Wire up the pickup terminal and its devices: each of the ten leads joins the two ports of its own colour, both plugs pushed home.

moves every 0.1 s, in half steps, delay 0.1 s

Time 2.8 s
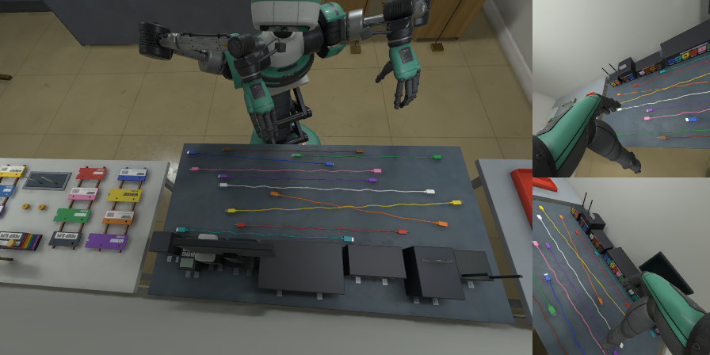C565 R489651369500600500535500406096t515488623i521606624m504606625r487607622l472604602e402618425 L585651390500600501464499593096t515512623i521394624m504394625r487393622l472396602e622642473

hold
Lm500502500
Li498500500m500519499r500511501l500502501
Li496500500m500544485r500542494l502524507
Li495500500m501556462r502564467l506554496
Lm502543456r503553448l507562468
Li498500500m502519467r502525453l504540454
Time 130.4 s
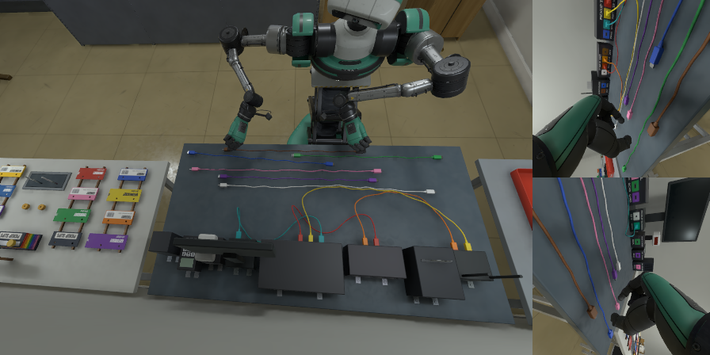C565 R442716391431572499500499400014t515526624i516567626m506543574r490540566l479539560e448672495 L584717382569572491513500599014t515473624i515433625m506457574r490460566l479461559e633647399

R481502515502510500500 L497502516500490500500e479490503
L499500506
hold
hold
hold
R500506500 L500506500
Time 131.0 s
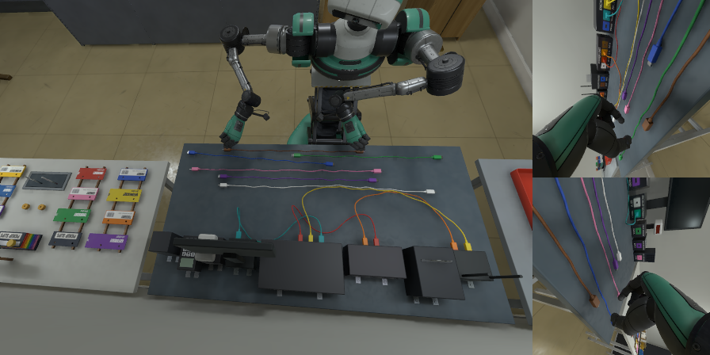C565 R438716394431572504494500400014t515526624i516567626m506543574r490540566l479539560e448672497 L583718384569572495507500600014t515473624i515433625m506457574r490460566l479461559e628645399

R500516500 L498514502e488494502
R500528500 L498526502e481490503
R500536498500502500500 L498534500e480502501
R502542498 L498540500e482516497
R502544498 L498542502e485522495
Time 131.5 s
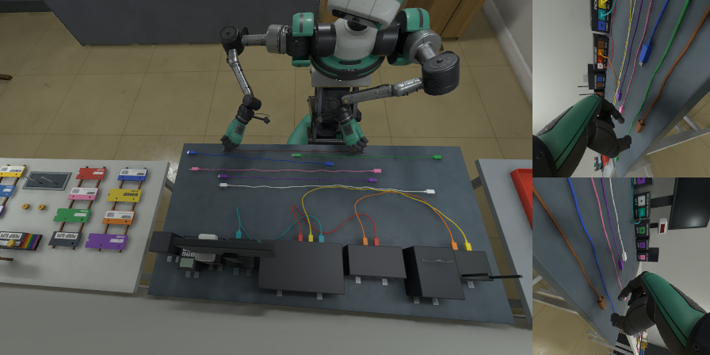C565 R438723394431572505493500400014t515526624i516567626m506543574r490540566l479539560e448672496 L583723384569572495507500600014t515473624i515433625m506457574r490460566l479461559e625645399

R502538500 L498538502e487520496
R500530500 L500528500
R500518500 L500518500
R500510500 L500510500
R502504500
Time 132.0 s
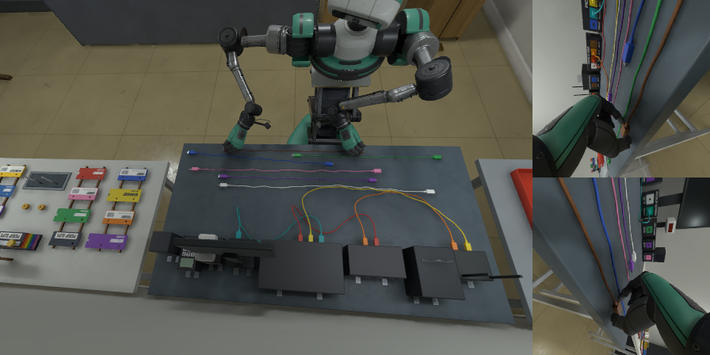C565 R439730394431572505493500400014t515526624i515567626m506543574r490540566l479539560e447671493 L583731384569572495507500600014t514474624i515433625m506457574r490460566l479461559e622649398

L500504500502500500500
hold
R500502500t500502500i500496499 Lt501498501i500503500
Rt500504500i500494500 Lt501496500i501505500
hold
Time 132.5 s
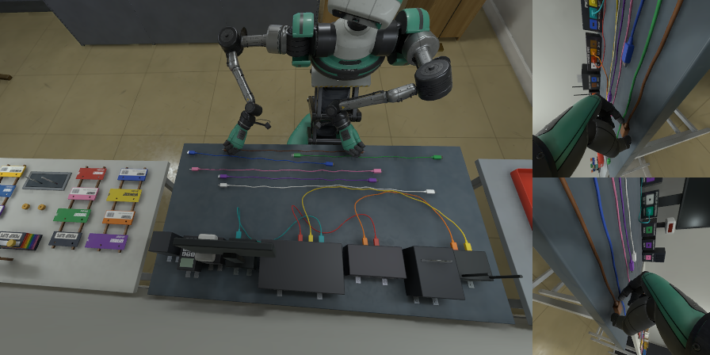C565 R439731394431572505493500400013t515527624i515567625m506543574r490540566l479539560e447671493 L583731384569572495507500600013t514473624i515433626m506457574r490460566l479461559e622649398

Rt501504500i501495500 Lt501494500i501506500
Rt500504500i501492499 Li501507500
Li501508499
Rt500504500i501493499 Lt500495500i501509499
Rt500499500i500498499 Lt500495500i501510499
